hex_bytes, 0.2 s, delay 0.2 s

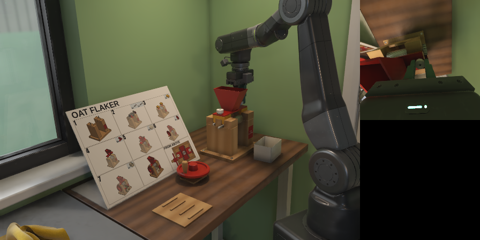R 220 318 1234, 0 100 0, 76 0 65, 23. Base. Camera 503, -1 30 95, 100 5 0

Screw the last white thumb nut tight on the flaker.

800800800800800800B34800800800
